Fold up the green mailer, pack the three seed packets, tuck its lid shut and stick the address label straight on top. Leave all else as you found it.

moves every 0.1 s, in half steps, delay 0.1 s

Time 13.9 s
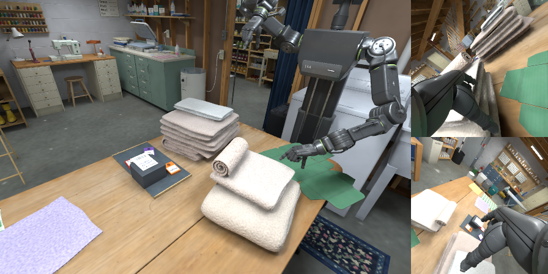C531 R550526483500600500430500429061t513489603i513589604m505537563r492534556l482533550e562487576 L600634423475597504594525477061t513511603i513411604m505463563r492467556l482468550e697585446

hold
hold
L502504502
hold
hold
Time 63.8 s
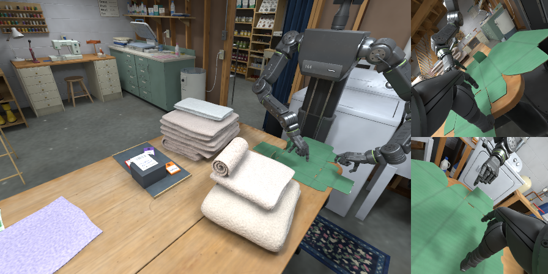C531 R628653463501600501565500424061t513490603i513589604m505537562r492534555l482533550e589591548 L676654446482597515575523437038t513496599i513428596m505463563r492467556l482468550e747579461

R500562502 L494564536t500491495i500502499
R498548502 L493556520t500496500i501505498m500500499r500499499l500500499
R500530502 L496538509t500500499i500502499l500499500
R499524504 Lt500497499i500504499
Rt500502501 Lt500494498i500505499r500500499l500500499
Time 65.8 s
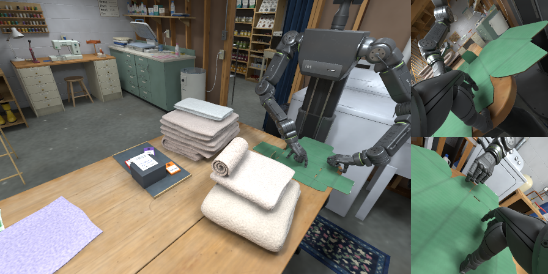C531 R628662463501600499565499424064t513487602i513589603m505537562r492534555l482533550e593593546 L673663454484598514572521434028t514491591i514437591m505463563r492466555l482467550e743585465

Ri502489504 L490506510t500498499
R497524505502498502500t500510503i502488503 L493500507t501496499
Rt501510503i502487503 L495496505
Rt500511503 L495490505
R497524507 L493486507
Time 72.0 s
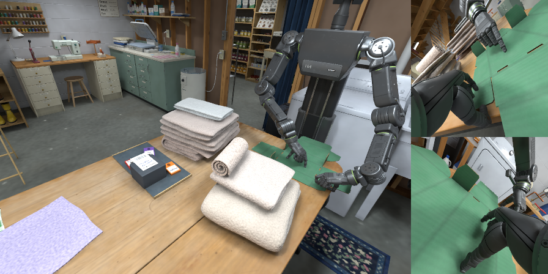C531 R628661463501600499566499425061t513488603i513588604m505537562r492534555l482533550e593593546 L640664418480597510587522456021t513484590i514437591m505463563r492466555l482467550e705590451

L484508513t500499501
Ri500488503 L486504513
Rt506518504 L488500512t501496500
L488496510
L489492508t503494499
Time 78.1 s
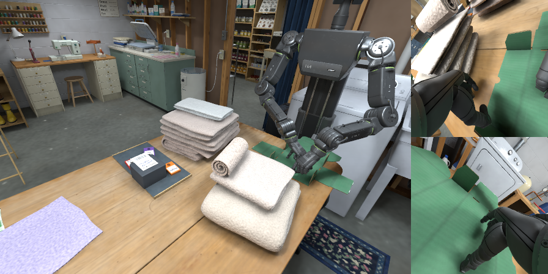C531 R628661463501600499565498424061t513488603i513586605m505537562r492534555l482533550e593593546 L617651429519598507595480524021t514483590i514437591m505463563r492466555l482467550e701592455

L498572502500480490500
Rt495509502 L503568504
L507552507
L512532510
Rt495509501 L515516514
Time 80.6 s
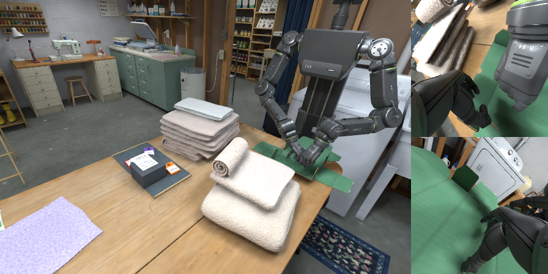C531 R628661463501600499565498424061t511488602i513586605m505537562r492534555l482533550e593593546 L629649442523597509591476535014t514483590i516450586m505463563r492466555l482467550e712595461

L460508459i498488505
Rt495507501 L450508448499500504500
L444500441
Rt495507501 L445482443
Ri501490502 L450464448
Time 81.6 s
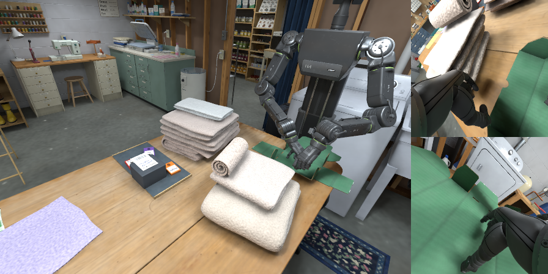C531 R628661463501600499565499424060t512488602i513586605m505537562r492534555l482533550e593593546 L615643428519598507591480535020t514483590i514438592m505463563r492466555l482467550e699592455

hold
Rt496507501
L500504498
Rt497507501 L499506496
L499506494
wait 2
Ri500489502
hold
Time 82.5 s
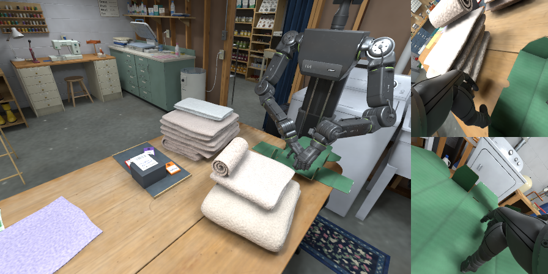C531 R628661463501600499566499425060t512488602i513586604m505537562r492534555l482533550e593593546 L615643427519598507591480535020t514483590i514438592m505463563r492466555l482467550e699592454

hold
hold
Rt498506501
hold
hold
hold
hold
hold
hold
hold
hold
Rt499506501
hold
hold
hold
hold
hold
hold
hold
hold
Rt499506501
hold
hold
hold
hold
hold
hold
hold
Rt500506501
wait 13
Ri500489502
hold
hold
hold
hold
Lt500501502i500498502m500500501
Lt501506509i500491510m499499513r500502506l500500502
Lt501516513i501481513m498487530r499496527l501502514
Ri499489502 Lt500523511i502477509m498460539r496472544l499488535
Lt499521505i504486503m499450529r497451540l495459538
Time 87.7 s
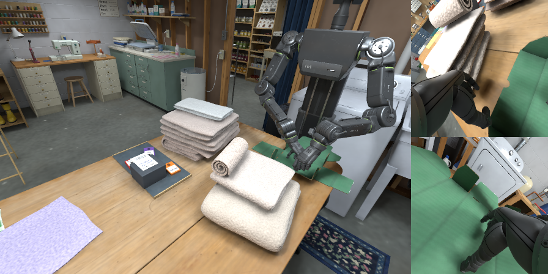C531 R628661463501600499566499425061t512488602i513586604m505537562r492534555l482533550e593593546 L615643427519598507591480535032t514489598i514428601m505463576r492468563l482468553e699592454

Rt500506501 Lt499512501i503495501m500465514r499451521l494447523
Li502497500m500482502r501471505l494457504
Lt499502500m500492500r501487499l499482496
Lr500492499l500491496
R499522504 L502504500t500498501i500503501m500502500r500499499l501502501
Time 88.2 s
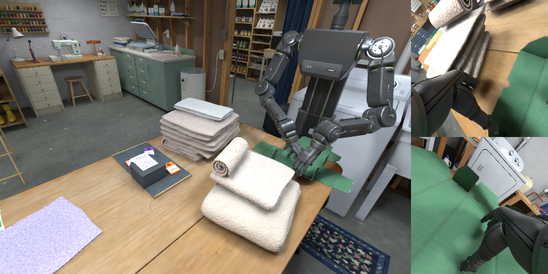C531 R628661463501600499566499425061t512488602i513586604m505537562r492534555l482533550e593593546 L615643427519598507591480535081t513510603i517412604m503414606r490416603l476417588e699592454

R499504506501502504500 L510520510497496507500t500492501i500509501m500510500r500507499l500505502
R504482511497502507500t501506501 L521542523494492513500t500488501i500512501m500511500r500511500l500504502
R517472523489500516500 L526558532493490516500t500492502i500503501m500501500r500505500
R534468538479500526500t501502501i501492502 L529562533495490515500t500499500i500499500m500501500l500501501
R544476551472500534500t500497501i501507499 L524558530496494511500t500497500i500502500m500502500r500502500
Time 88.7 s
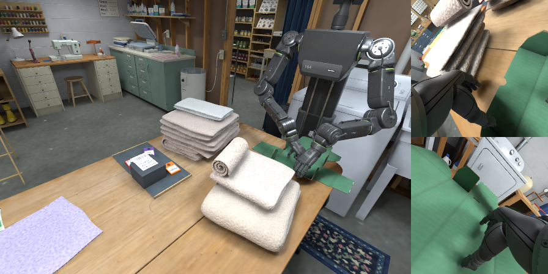C531 R628660464498600498566500425051t513494603i512577606m505537562r492534555l482533550e592593549 L617648429514599506591485538067t513500605i517421606m503421606r490421602l477420590e703594458

R551486556467500539500i501512498 L519554523t500489500i500506500m500505500
R551494554465500539500t500496500i500512498 L508540513t501477499i500511500m500507499
R548498552465500539500 Lt500501499i500499499m500501499
R548500552465500539500 Lt500501500i500499500m500501500
R548502552465500541500 L500504502t499512499i500496499m500498500
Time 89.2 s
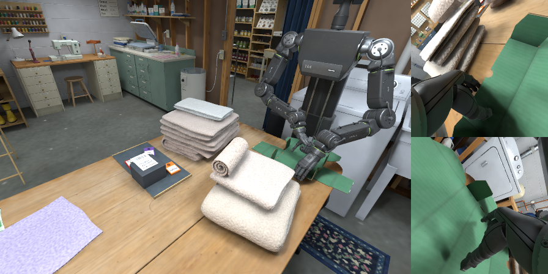C531 R637656474474594477566500425060t513490603i513588604m505537562r492534555l482533550e599600565 L620657433509599505591490541046t513486605i517428606m503426605r490423602l477422590e707597463

R546518550469500538500e575520575
R541534543472500534500 L503502504m500499500
R528548531480498524500 L508502509t500502500
R517552517 L515500515
R508540509 L521490523
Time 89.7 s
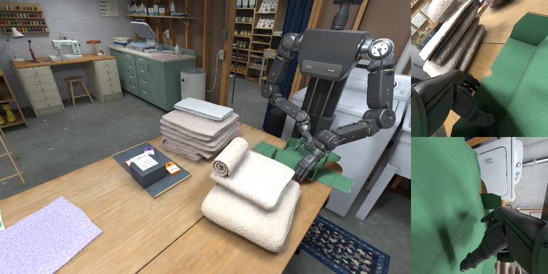C531 R644659482454579460566500425060t513489603i513587604m505537562r492534555l482533550e614604578 L621657433509599505591490541061t512497604i517424605m503424605r490423602l477422590e707597463

L523478524
L523470526
R496516503i505503500 L525466526
Rt506502501 L528470529
Rt507502501i506504499 L530474531500500500500i501504501
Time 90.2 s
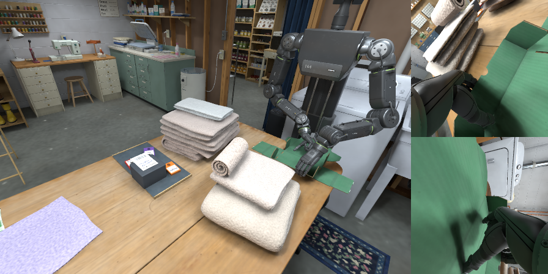C531 R645662483452576457566499425061t508488602i509587604m505537562r492534555l482533550e617604580 L625653438509599504591490541063t513498605i517421605m503424605r490423602l477422590e713597464

Rt508502502i507503500 L533482535
Rt510502502i508503500 L533486536i502507501
L531486533498502502500
Rt511502501i509503500 L528482527496504503500i502509501
Rt512502501i510503500 L524472522491506508500i501509501
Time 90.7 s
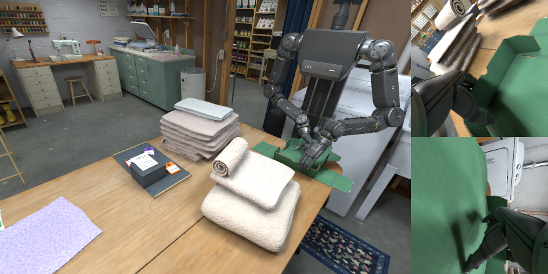C531 R645662483452576457566500425061t508489603i509588603m505537562r492534555l482533550e617604580 L630648444508600504591491541063t513498605i517420605m503424605r490423602l477422590e721596467

Rt513503501i511503500 L524464522488508510500
Ri511503500 L531456527485510515500i501509501
Rt514503501i512503500 L538452531481512518500
L548450538480514522500
Rt514504501i512502500 L553450543478516524500i500508501
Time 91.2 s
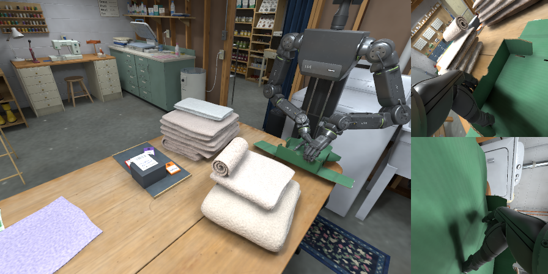C531 R645662483452576457566500425062t510489602i511589604m505537562r492534555l482533550e617604580 L635641448501600495593501537062t513498605i519423605m503424605r490423602l477422590e731594469

Rt515504501 L560454550478516524500
Ri512502500 L563460553478520522500i499508501
Rt516504501 L567466555477524517500
L567472555475530509500i499509500
Rt514504500 L567482553474532505500i499509500
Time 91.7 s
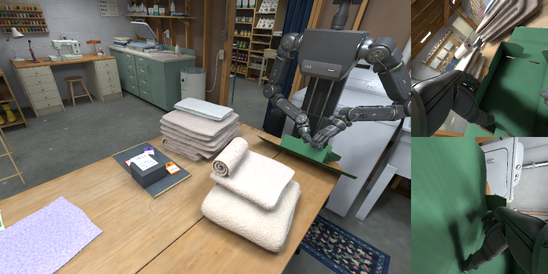C531 R645662483452576456566499425061t510489603i512589604m505537562r492534555l482533550e617604580 L646631457484597481595521524062t513498605i518423606m503424605r490423602l477422590e749585476

Rt513504500i512501500 L564490549476532501500e566430504
Rt511503500 L559498546478530500500e556436506
L555504543478528500500e549440509
Rt510503501 L550510537480526502500i500507500e542448517
Rt507503501i512500501 L547514534482524501500e537456522
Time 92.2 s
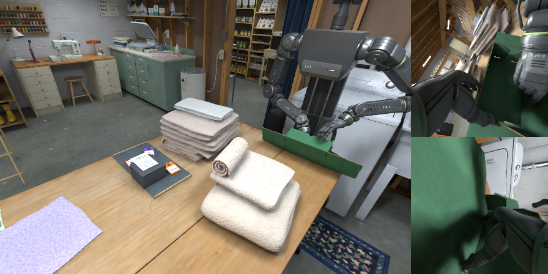C531 R645662483452576456567499425061t510490602i512590603m505537562r492534555l482533550e617604580 L657627467476592470597525501061t513498605i517425606m503424605r490423602l477422590e762573478

Ri512499501 L542518529484522501500
Rt505503501 L537520526486520501500i500506500
Rt502504500 L525518516490514500500
Rt505503501 L516516507i501505500
Rt507503501i512498501
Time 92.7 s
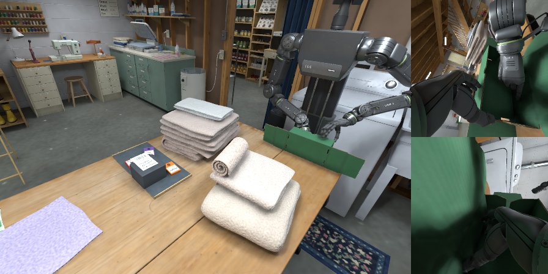C531 R645662483452576456566498425061t510490602i512590603m505537562r492534555l482533550e617604580 L665629473469588464595526484061t513498605i517425605m503424605r490423602l477422590e767566484

Rt507503501
Rt506503501i512497501
Rt507503501i512496501
Ri512495502 Li502505501
Ri512493503
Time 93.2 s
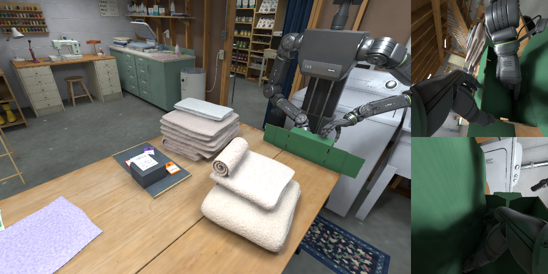C531 R645662483453576456566498425061t509490602i513590603m505537562r492534555l482533550e617604580 L665629473469588463595527483061t513498605i517424605m503424605r490423602l477422590e768566484

Ri511491503
Ri511490503
Ri511489503
Ri510487504
Ri510486504
L492510500499504494500t500505500i501500501m500495500r500495500l500496498
L477510508500516490500t500510499i501496501m500490500r500490500l500492496
L461508518503528483500t500512498i502489499m500487500r500490500l499491495
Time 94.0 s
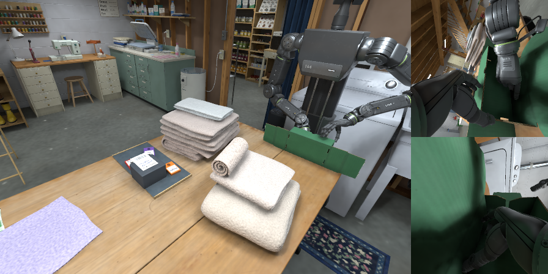C531 R646662483453576455567497425061t510489602i513588604m505537562r492534555l482533550e617604580 L665629474469588464595526482065t512500605i517424606m503421605r490421603l477420590e768566484

Rt504504501 L450506524504536477500t500509499i503489498m500491500r500493500
Rt506504501 L446500526505540475500i503491498r500495500
Rt505504501 L448490528505542473500i503493498
Rt506504501 L451488530505542473500i502497499
L449492532505542475500
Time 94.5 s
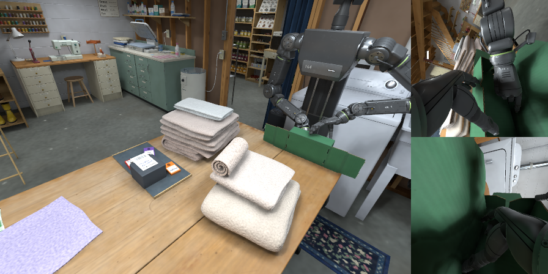C531 R646662482453576455567497426061t510489601i513588604m505537562r492534555l482533550e617604580 L656628479474593473591514460081t513511603i518410604m503411605r490410603l476412585e757569462

L447500532505542475500i502501500
L445502533507544474500i502503501
Rt504504501 L443502533507544474500t499498501i502505502
Rt504504502 L443504533507544474500t496496501i503505502
L445506531508540478500t493493502i504503501
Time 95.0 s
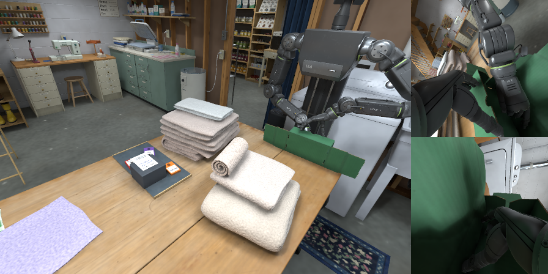C531 R646662482453576455567497425060t510489601i513587604m505537562r492534555l482533550e617604580 L647627485483597482578502437081t516514602i517416605m503411605r490410603l476412585e740576450

Ri511488503 L458506516515524485500t498497501i502501500
Rt506504501 L474506505523510492500t500499500
L487506496528498495500i500499500
L493504493530492496500t500501500
Rt504503501 L492502489533486494500i499500501
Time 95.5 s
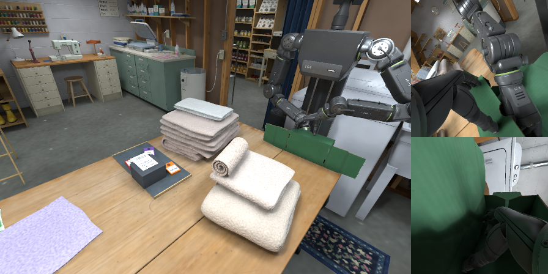C531 R646662482453576456566497425060t511490602i513588604m505537562r492534555l482533550e617604580 L641627488490599497568505427081t512510603i519419606m503411605r490410603l476412585e728579446

L492500487535482491500t501501500i499495499
Ri510487503 L491500483537478491500i499493498
L491500483537478489500t502500500i499494498
Rt506503501 L491502483536480487500
Rt502504501 L491504485534480485500
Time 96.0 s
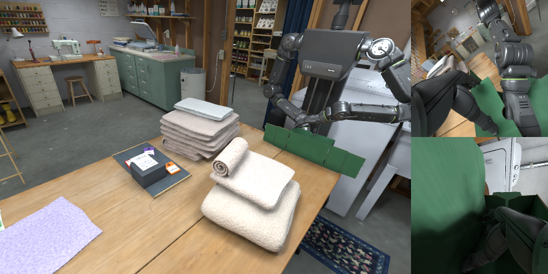C531 R646662482453576455566497425060t511490602i513588604m505537562r492534555l482533550e617604580 L640626487496598519577515438081t512511603i518414605m503411605r490410603l476412585e728577444

Rt505503501 L491506485532480486500t501500500
L492506487532480486500
Rt504503501 L491506485532482486500
Rt505503501i509487503 L493506487528484487500
Rt504503501 L494508491519488490500t499499500
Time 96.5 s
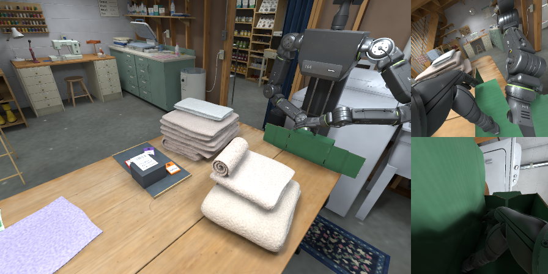C531 R646662482453576455566497425060t511490602i513588604m505537562r492534555l482533550e617604580 L638626485502592539585519451081t514511603i518413605m503411605r490410603l476412585e727577444

Rt502504501
Rt505503501 Lt498499500
Rt504503501 Lt497498500
Rt505503501 L500506498502498502500
Lt496497500
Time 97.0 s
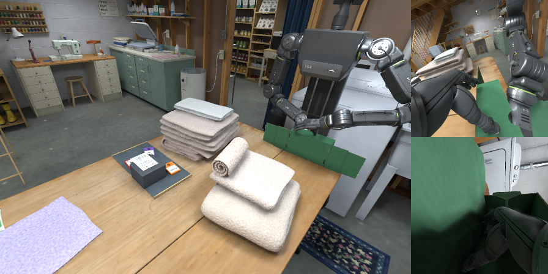C531 R646662482453576455567497425060t510490602i513587604m505537562r492534555l482533550e617604580 L638626484504590544587518455081t515511603i518413605m503411605r490410603l476412585e727578444

Lt496496500
hold
Rt506503501 Lt497496501
Rt504503501
Rt505503501
Lt497497500
hold
Rt502504501
Rt505503501
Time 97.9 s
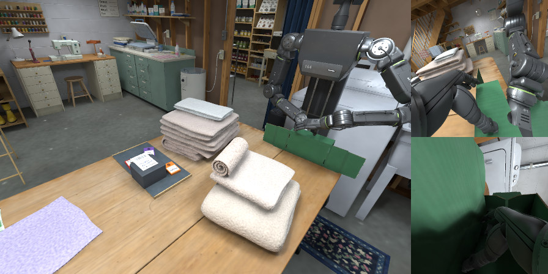C531 R646662482453576455567497425060t510490602i513587604m505537562r492534555l482533550e617604580 L638626484504589545587519455081t513508603i518413605m503411605r490410603l476412585e727578444

hold
L495508497506492497500
Rt506503501 L494510491516482487500
Rt502504501 L492516489516480477500
L493520493510484468500
Rt506503501 L493520497500494467500
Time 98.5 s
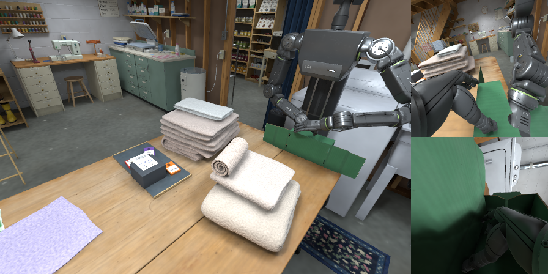C531 R646662482453576455567497425060t510490602i513587604m505537562r492534555l482533550e617604580 L638626483508586551591514462081t513507603i518413605m503411605r490410603l476412585e727578444

L494518501495502472500
L496516503494506481500
L496514503495504487500
R494514503503498507500t505503501i508488503 L496514499496502491500
R494506503498494513500 L491512494497500493500
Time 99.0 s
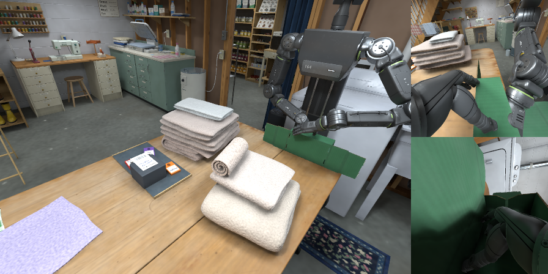C531 R646662482453576455567497425060t511490602i513587604m505537562r492534555l482533550e617604580 L638628483523584548592498460081t513507603i518413605m503411605r490410603l476412585e720579443

R492498500493490516500t504503501 L490510490
R487494494489486518500 L492508491497498496500i500498499
R479496488489486518500t502502501 L495508497i499498499
R476500482489488518500t496499501
R474504479492494514500t498497501i501493502 L496508499t495500500
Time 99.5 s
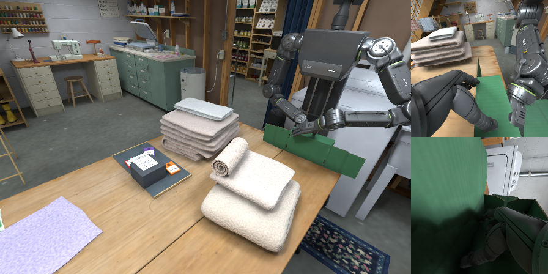C531 R644660481450569447572499430054t515493603i520581606m505537562r492534555l482533550e616604581 L636628482526584547591495460081t514506603i519412605m503411605r490410603l476412585e718580442

R473504477t497497500i500495501 L490508492
R468506471t501498500i499496501 L482510481i499497499
R463504464t500499500i498497500 L472510471
R453506454500500502500i498500500 L462510458i499497499
R442504442i497501499 L452510448
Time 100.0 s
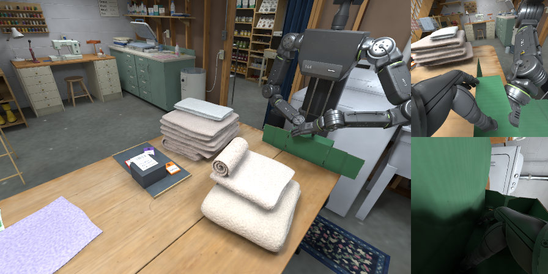C531 R639660476448565444573500432055t513489603i519577607m505537562r492534555l482533550e614604578 L634628479526584547591494460081t513506603i518411604m503410605r490410603l476412585e716580442

R434504433 L442510440
R429504428i497502499 L437510435i499498499
R427502426 L434510431
R429502426i497502500 L434508431
R429500428i498501500 L434508433i499498499
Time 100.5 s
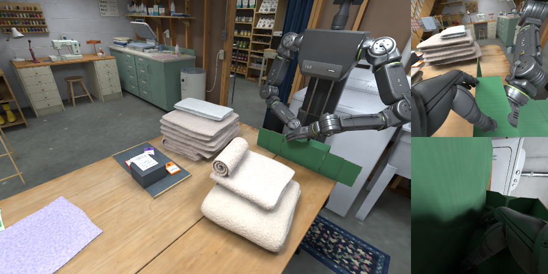C531 R627660463448565444573501432056t513489603i516579606m505537562r492534555l482533550e608603567 L622628467526584547591494460081t513506603i518411604m503410605r490410603l476412585e705580440

R432500431t499501500i498501500 L437508435
R439500436i498500499 L442510440
R447500445i498501499 L450510448e438480495
R457500457i498500499 L460510459t498499500e450476491
R467502467 L470510469e462476491
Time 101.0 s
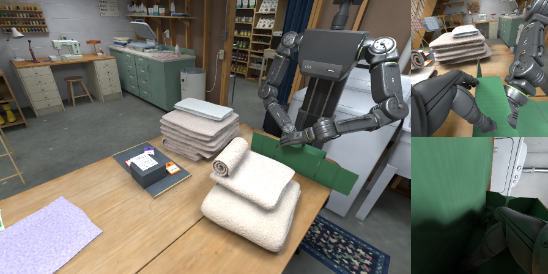C531 R615660451448565444573500432057t514489603i513580605m505537562r492534555l482533550e602600555 L611628455526584547591495460081t512507603i518412605m503410605r490410603l476412585e691579440

R486498492502502498500i498500500 L480512479t499499500e474484493
R506490523505504495500i499498501 L490514490e485492497
R525478556509508492500t498502500 L497518496i499496498
R540470584510510488500t500500501i501504499e464498566 L500520500t498499500
R543458600513512483500i501508498e459494577
